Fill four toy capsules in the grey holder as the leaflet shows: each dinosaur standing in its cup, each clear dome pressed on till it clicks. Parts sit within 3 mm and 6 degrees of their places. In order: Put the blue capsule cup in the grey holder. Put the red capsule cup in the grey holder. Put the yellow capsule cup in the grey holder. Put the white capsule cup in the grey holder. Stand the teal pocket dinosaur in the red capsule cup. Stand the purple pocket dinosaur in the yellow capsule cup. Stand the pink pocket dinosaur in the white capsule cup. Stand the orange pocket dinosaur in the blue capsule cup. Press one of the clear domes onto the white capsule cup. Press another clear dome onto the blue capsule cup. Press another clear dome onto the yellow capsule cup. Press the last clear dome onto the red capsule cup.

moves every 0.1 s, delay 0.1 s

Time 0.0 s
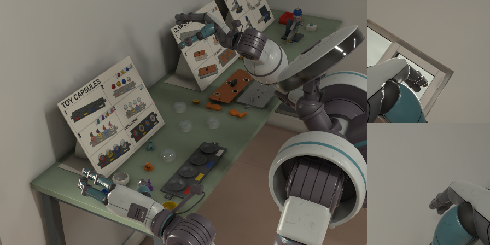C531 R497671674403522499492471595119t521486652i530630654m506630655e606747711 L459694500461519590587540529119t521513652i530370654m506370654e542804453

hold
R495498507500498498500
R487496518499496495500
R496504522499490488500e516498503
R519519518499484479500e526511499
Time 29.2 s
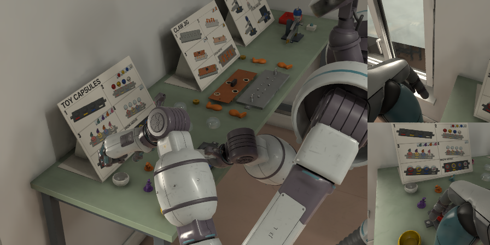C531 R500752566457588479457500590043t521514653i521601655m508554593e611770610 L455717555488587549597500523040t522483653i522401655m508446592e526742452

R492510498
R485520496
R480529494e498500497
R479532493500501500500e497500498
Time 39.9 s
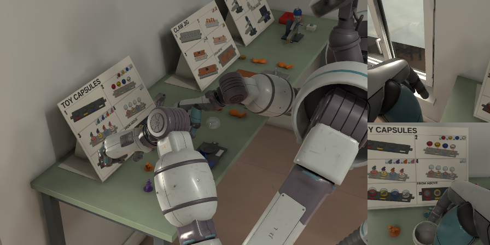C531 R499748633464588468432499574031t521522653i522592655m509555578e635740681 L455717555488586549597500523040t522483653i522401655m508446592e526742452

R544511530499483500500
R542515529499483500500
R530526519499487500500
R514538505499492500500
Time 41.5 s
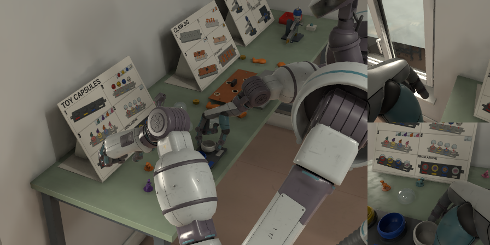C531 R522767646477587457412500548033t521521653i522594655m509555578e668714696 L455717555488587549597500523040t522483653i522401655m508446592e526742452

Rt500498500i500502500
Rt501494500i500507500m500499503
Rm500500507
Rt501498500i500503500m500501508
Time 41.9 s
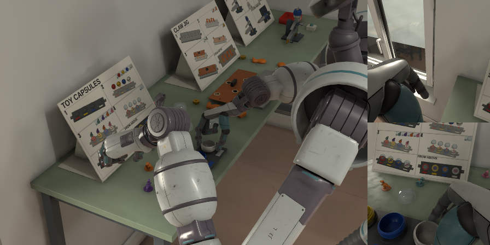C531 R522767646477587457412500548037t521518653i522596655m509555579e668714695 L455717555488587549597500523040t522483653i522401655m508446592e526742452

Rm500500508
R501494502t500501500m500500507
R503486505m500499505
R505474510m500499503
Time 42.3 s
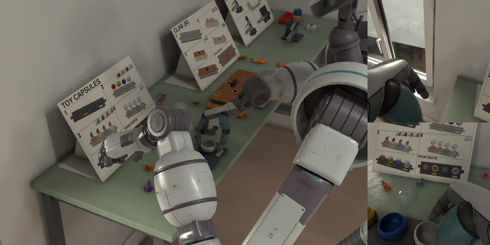C531 R522766646477587457412500548041t522516653i522600655m509555589e668713696 L455717555488587549597500523040t522483653i522401655m508446592e526743452

R507466513
R507468511m500500501
R505477508e503473511
R502487505
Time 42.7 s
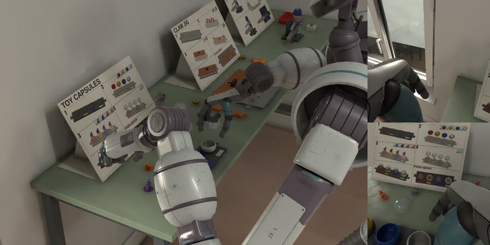C531 R525754651476587457412500548040t522516653i522600655m509554592e670702701 L455717555488587549597500523040t522483653i522401655m508446592e526742452

hold
R500500500
hold
Rt500501500i500499500
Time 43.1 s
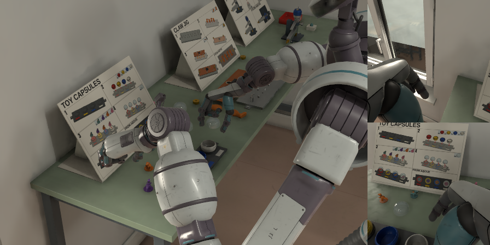C531 R525751652477587457412500548040t522516653i522600655m509554593e670697703 L455717555488587549597500523040t522483653i522401655m508446592e526742452

R492498502t500505500i500495500 L492500494
R480496505500501500500t500508500i500492500 L482501485
R464495508t500510500i501490500 L469505474
R451495509499501500500t500511500i501490500 L458509466
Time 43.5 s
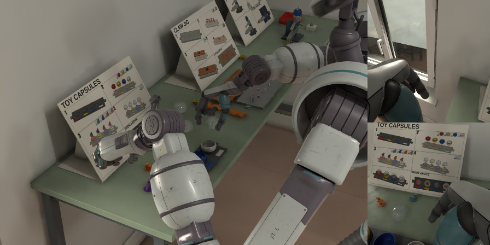C531 R520750654476587457412500548032t522522653i522594655m509554593e667701702 L450717551488587548597500523040t522483653i522401655m508446592e526741450

R444496511499501501500t500510500i501489500 L454517463
R443498512499501501500t500510500i501489500 L455524463e511492478
R444501512499501501500t500505500i501495500 L459532466
R445502512499502501500t500504500i501496500 L464537469
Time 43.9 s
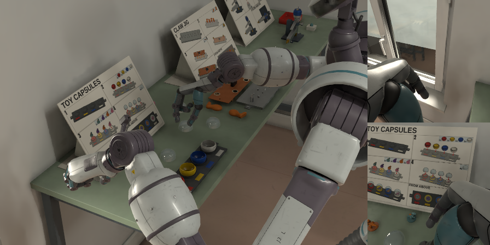C531 R496748658476586455413501549013t522534654i523580655m509554593e647716699 L431725536489587548597500523040t522483653i522401655m508446592e529738441

R455505510t500500499i500499500 L472537476
R466504508t500503499i500495499m500500499e470508493 L481530483
R482503504t500502500i500499500m500500501e485503497 L490517491
R494501502t500502500i500497500m499500500
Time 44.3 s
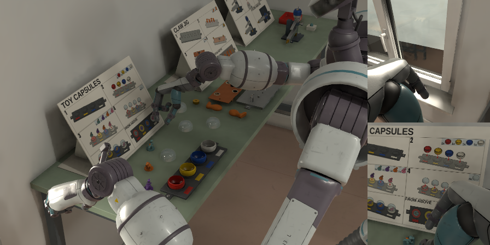C531 R478750662475586455413501550009t522536653i524577655m509554592e629723695 L421739527489587549597499523040t522483653i522401655m508446592e534738437

R501502500500501501500t500505499i501495499m500500497
Rt500501500i500501500m501500500
R500501500t499500500m500500501
R495508496m500500502
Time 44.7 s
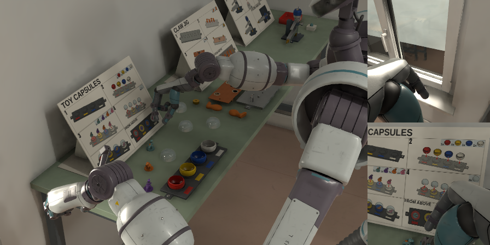C531 R478750662474585455414500550005t522539653i524575654m509554592e628723695 L421740527488587549597500523040t522483653i522401655m508446592e535739437

R490517490500499500500
R486527484500498500500
R484532482500498500500
R487530484
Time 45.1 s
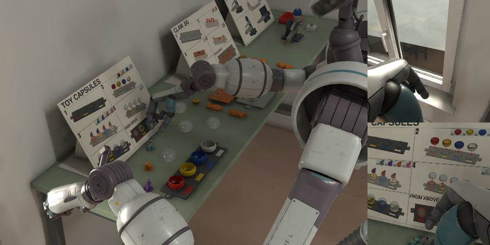C531 R474758657475585454413501549007t521538653i524578655m509554593e624727692 L420740527488587548597500523040t522483653i522401655m508446592e535739437

R492522488
R497511494
hold
R500500500
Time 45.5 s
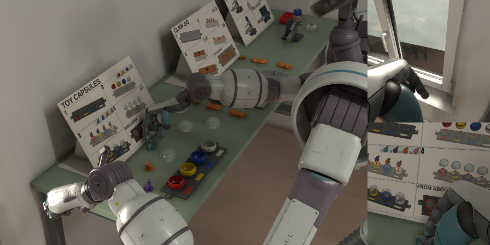C531 R470766653475585454412500548007t521538653i524578655m509554593e621732687 L420740527488587549597500523040t522483653i522401655m508446592e535739437

hold
Ri500499500
Rt500504500i500496500
hold
Ri500495500
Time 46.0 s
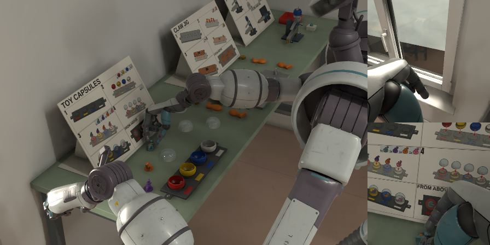C531 R470766653475585454412500548005t521540653i524576655m509554593e621733687 L420740527488587549597500523040t522483653i522401655m508446592e535739437

Rt500503500i500495500
Rt500503500i501495500
Rt500503500i501495500
Rt500504500
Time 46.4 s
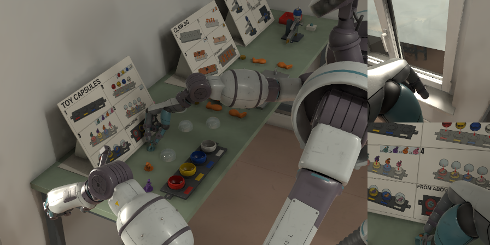C531 R470766653475585454412500548000t521544653i524570655m509554593e621733687 L420740527488587549597500523040t522483653i522401655m508446592e535739437

Rt500502500i500497499m500500499
Rt500504499i500495498m500500496
R500500500
R501492501t501506498i501493498m500500496
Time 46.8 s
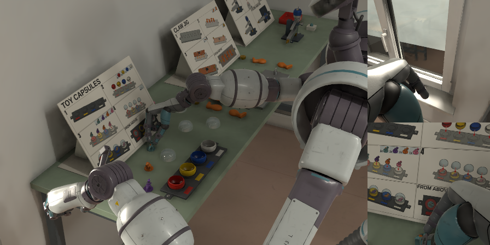C531 R470766653475585454412500548000t521544653i524569655m509555590e621732687 L420740527488587549597500523040t522483653i522401655m508446592e535739437

R502481502m500500496
R506468499m500500496
R510459492501500500500m500500496e501487511
R516464474501501500500e502493506
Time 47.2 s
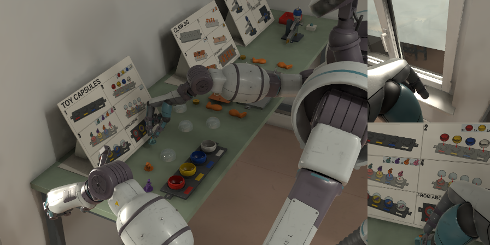C531 R472757653475585455413500549000t521545653i525568655m509555585e621730689 L420740527488587549597500523040t522483653i522401655m508446592e535739437

R521478455501501499500m500500497
R523492443502502498500
R523497440502502499500
R523502440502502499500
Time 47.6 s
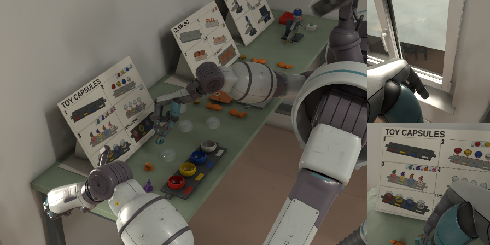C531 R481748634474587458414499551000t522545653i525568655m509555582e622731688 L421740527488587549597500523040t522483653i522401655m508446592e535739437

R523505441501502498500
R523508441501502498500e492524474
R523510442502502499500e492524472
R519509451502502499500e493521474
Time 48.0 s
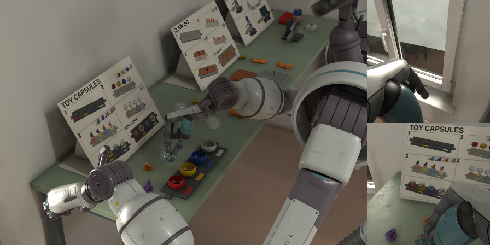C531 R491750610474588460416499554000t522545653i525568655m509555582e620741678 L420740527488587549597500523040t522483653i522401655m508446592e535739437

R514508463
R508505480
R503503493500500499500
hold
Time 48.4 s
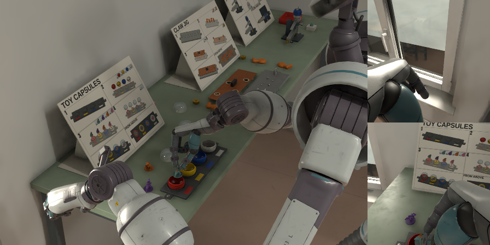C531 R496753597474589462417499555000t522544653i525568655m509555582e618749669 L420740526488587549597500523040t522483653i522401655m508446592e535739437

hold
R498508497502497502500
R496516495503495505500
R497521496
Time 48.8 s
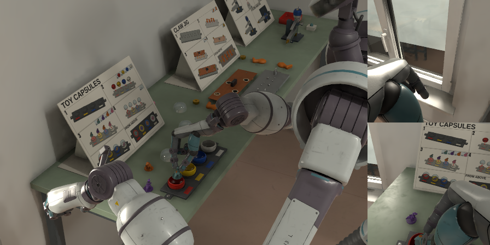C531 R495755596473589463415497553000t522544653i525568655m509555582e618749669 L420740527488587549597500523040t522483653i522401655m508446592e535739437

R499521499501499502500
R499517500e508501500
R500511500
R500505501
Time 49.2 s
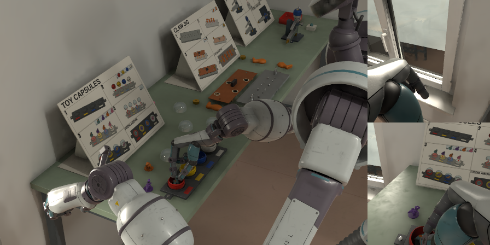C531 R494763595472589464414493551000t522544653i525568655m509555582e623750668 L420740527488587549597500523040t522483653i522401655m508446592e535739437

hold
hold
R500502500
Rt500504499i501496499
